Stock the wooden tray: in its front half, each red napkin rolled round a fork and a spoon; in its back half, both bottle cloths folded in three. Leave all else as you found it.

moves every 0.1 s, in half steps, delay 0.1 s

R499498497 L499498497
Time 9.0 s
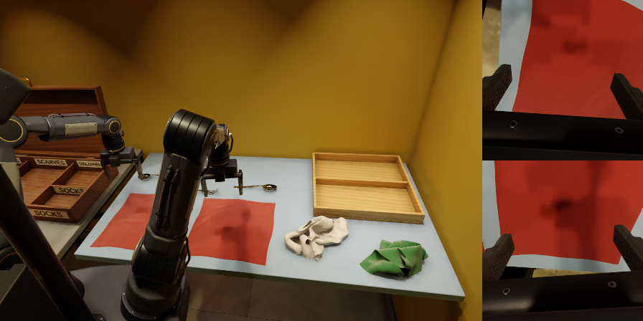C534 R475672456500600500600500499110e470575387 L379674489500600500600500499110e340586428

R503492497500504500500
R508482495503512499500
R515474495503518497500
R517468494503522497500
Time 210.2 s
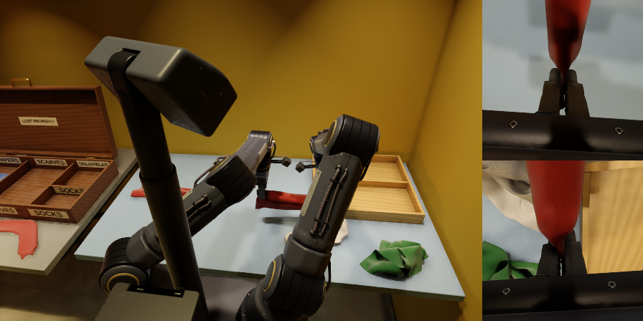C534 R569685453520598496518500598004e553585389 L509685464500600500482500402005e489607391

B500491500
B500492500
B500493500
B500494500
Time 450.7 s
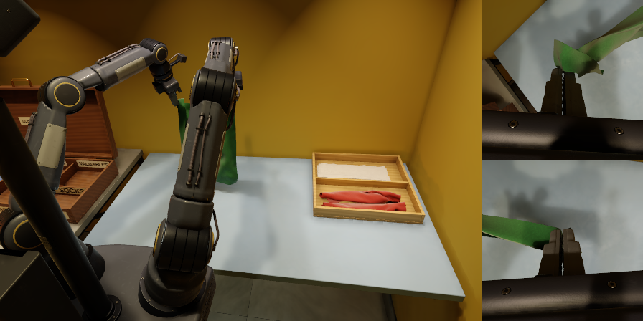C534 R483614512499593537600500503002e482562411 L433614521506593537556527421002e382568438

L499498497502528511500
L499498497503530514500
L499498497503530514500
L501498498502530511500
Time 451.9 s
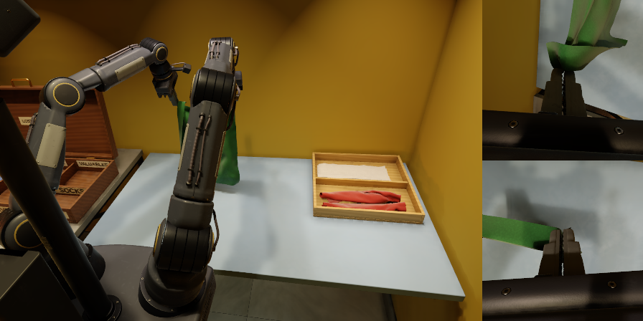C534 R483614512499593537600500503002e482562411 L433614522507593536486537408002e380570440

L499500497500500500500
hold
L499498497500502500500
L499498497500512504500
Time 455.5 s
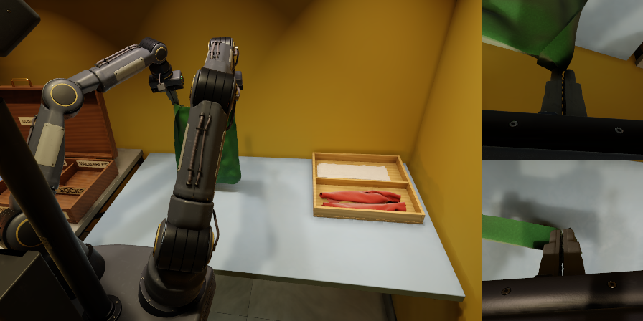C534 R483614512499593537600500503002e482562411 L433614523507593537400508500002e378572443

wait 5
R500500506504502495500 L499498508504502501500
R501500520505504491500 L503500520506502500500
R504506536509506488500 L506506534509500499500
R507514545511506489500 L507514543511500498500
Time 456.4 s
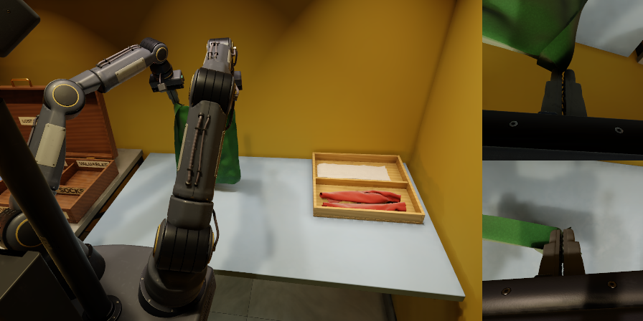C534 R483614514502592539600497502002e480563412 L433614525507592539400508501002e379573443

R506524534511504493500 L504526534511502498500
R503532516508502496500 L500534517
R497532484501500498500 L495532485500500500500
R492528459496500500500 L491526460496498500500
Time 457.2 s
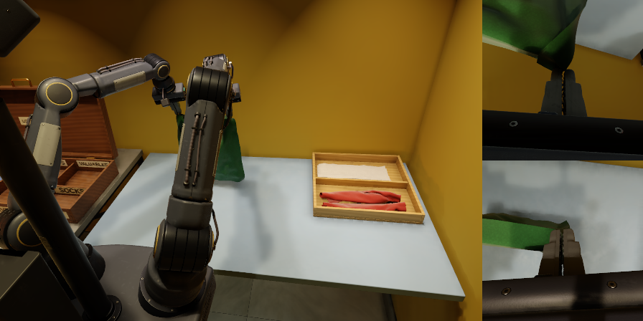C534 R483625512508590542600491499002e480560410 L433625523508590542400508501002e374570442

R490526452496494499500 L490528452e474486490
R492530454494496498500 L490532453496498500500
R493536457494496498500 L492534454494498500500
R492538459494494498500 L492536459
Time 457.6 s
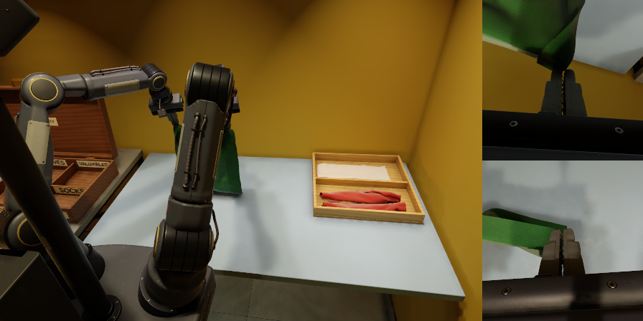C534 R481632502508592539599490504002e481557403 L431632513507592539400508499002e369566439

R492538459494494498500 L493540461496498500500
R493538461496494499500 L493540461496498500500
R493540461496494499500 L493540461496498500500
R493542461494494498500 L491540460496498500500
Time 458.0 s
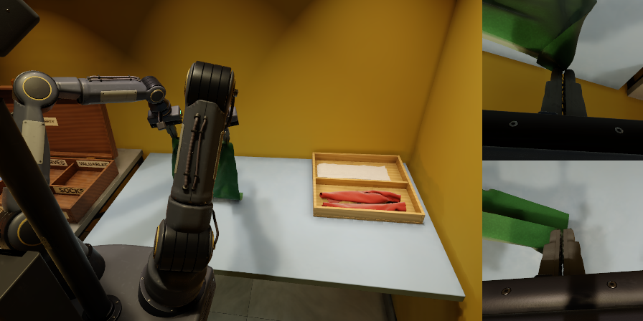C534 R479640494507593536599489508002e482555400 L430640505507593536400508497002e366564437

R493540461494494498500 L491540460496498500500
R493538461496494500500 L493538461496498500500
R494538459496494500500 L494538459494498500500
R492538459494494498500 L492538459
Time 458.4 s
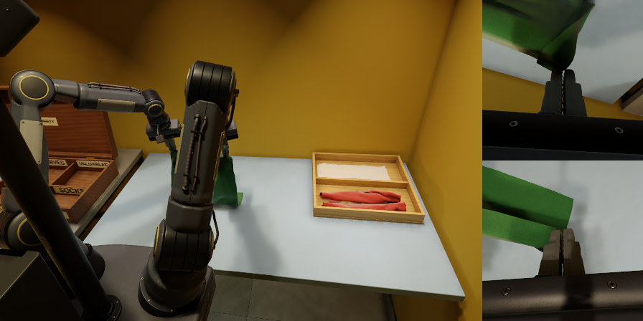C534 R478650486506594533598489513002e482555398 L428650497506594533400508495002e366563435

R491538460494494498500 L491538460496498499500
R491538460494494498500 L491540460494498500500
R493540461494494500500 L493540461
R493540461494494500500 L493540461496498500500
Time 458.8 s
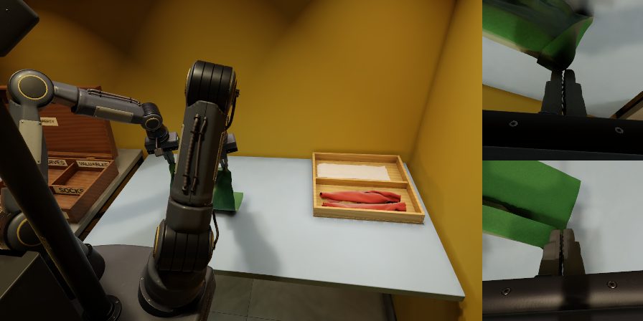C534 R476660476506596529597488519002e482555398 L426660487506596529401508493002e366563435

R493540461496494499500 L491540460494498500500
R491538460496494499500 L491540460494498500500
R491540460494494498500 L491540460496498500500
R493540461494492498500 L494540459496498500500
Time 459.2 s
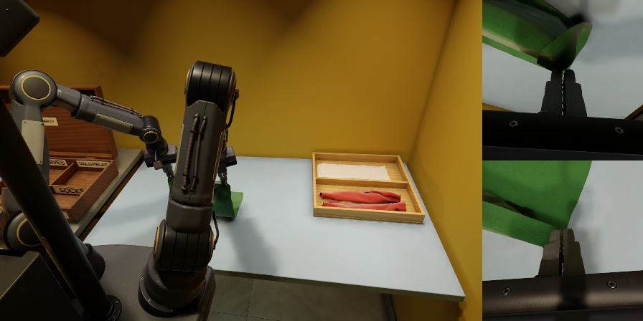C534 R475668469505596526597489523002e482555399 L425668480505596526401508491002e367563435

R493540461496492500500 L493540461496498500500
R493540461496494500500 L493538463496498500500
R494540459494494498500 L493540461494498500500
R491538460494494498500 L491540460496498500500
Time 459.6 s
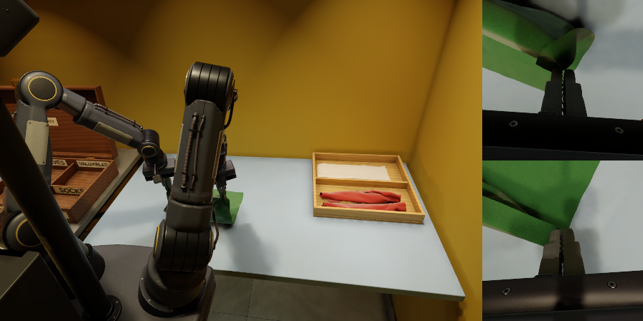C534 R473677461504597523595490529002e481556402 L424677472505597523401507490002e370564436

R491540460494494500500 L491540460495498502500
R493540461496494500500 L493540461495498502500
R495540462496494500500 L493540463494498500500
R493540461494494500500 L493540461494498500500
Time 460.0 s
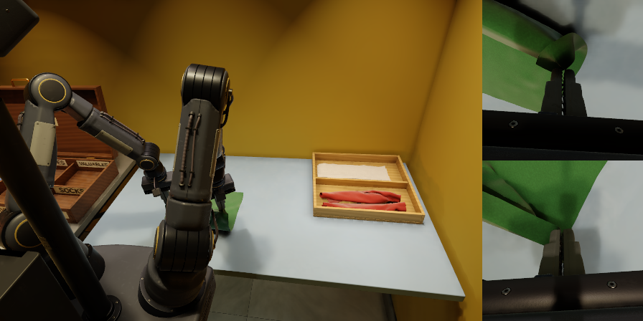C534 R472686452503598519594490533002e478558407 L422686464503598519401506488002e375566437

R491540460494494500500 L491540460496498500500
R491540460494494500500 L491538460496498500500
R493540461494492500500 L493540461494498500500
R493540461494492500500 L493540461493498502500
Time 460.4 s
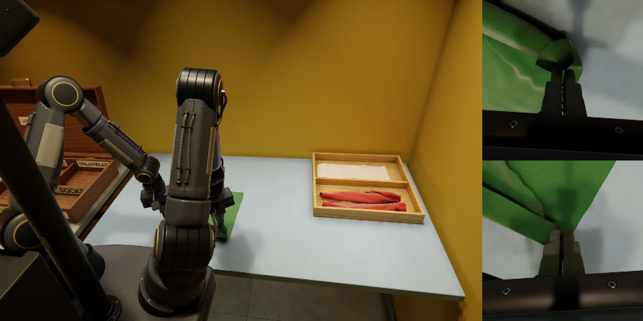C534 R470695444502599514592492538002e473562414 L421695455503599515401505486002e381569438

R493538463494494500500 L493540463495498502500
R493538463496494500500 L493538463496498500500
R494530470496496500500 L494528470496498500500
R496520477496496499500 L495520479496498500500
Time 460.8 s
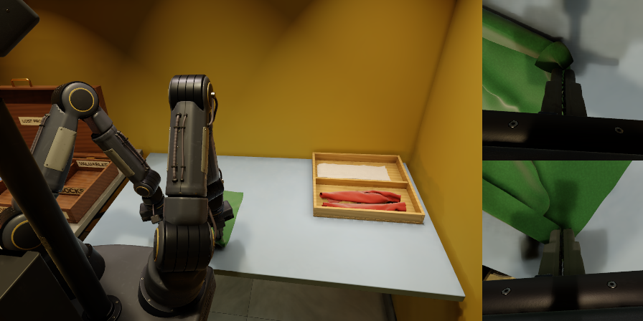C534 R469705435501600510590495543002e465569424 L419705447502599510401504484002e391573439

R498508489 L496510488
hold
hold
hold
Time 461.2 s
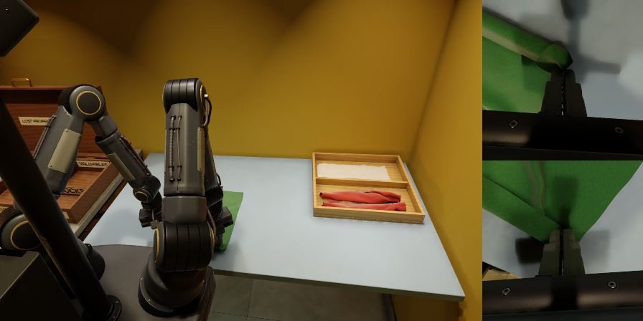C534 R468707434502600508589495545002e463570425 L419707445502600508401503483002e392574439

hold
hold
R500500500 L501500498
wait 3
R499498497500500500510 L498500499500500500510
R499500497500500500508 L498500499500500500509
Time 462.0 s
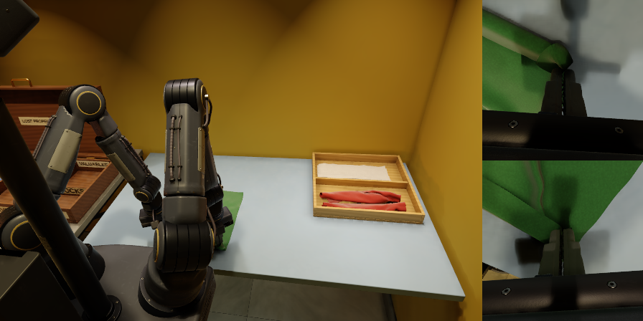C534 R468707434502600508589495545002e463570425 L419707445502600508401503483002e392574439

hold
R500498500
hold
hold
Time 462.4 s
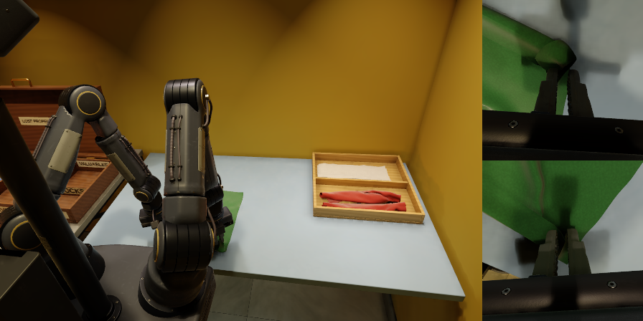C534 R468707434502600508589495544010e463570425 L419707445502600508401503483011e392575439

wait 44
R499500497502500501514 L501498498500500500514
hold
R499498497500500500500
hold
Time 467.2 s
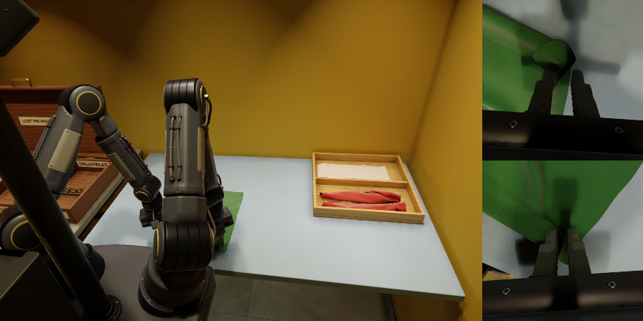C534 R468707434501600509589495544012e463571425 L419707445502600508401503483024e392575439

hold
hold
R500494500500500500509 L498492499500500500511
R500484500499500502500 L496478499500498500500
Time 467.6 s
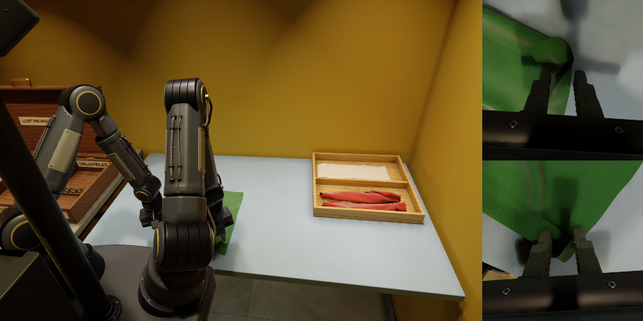C534 R468707434502600509589495545031e463570425 L419707445502600508401503483031e392575439

R500470504499496502507 L497466503499492497505
R503456510497490501500 L496458511496484499500
R506456517497486501500 L494460517494478498500
R509464522498482499500 L495466519496474499500
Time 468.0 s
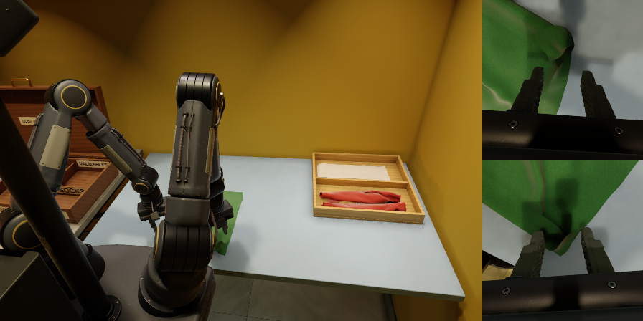C534 R469699436500600507586497550040e477564416 L418698447502600506404504473041e381570440

R508472524497480497500 L498474523496474499500
R507478526497480497500 L499480525496474499500
R507482526496480499500 L498484527496474499500
R508486524496480499500 L498486527496474499500
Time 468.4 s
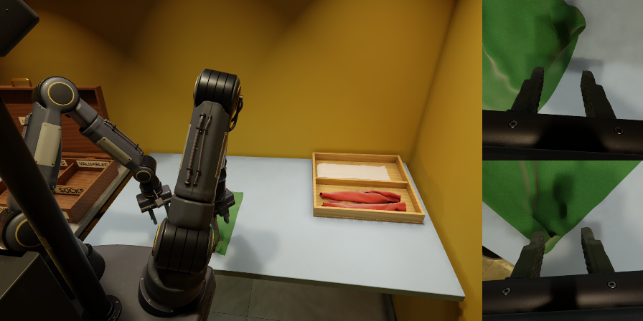C534 R471694442501600505579496562040e484563412 L418694452502600504410504456041e376569441

R508490524497480497500 L498488527498474499500
R505490526499478497500 L498490527498474499500
R507492526499480497500 L500494530499474497500
R508494529499480497500 L500496530501474498500
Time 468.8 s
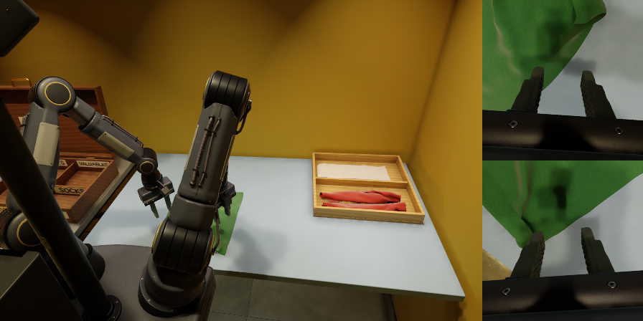C534 R473692447502600503568497573040e489565411 L418692459502600502421503439041e373570442

R508498529498480499500 L498498529500474500500
R508500529500480500500 L498498529500474500500
R510502531500478500500 L497502531500474500500
R510504531500478500500 L497504531499476502500
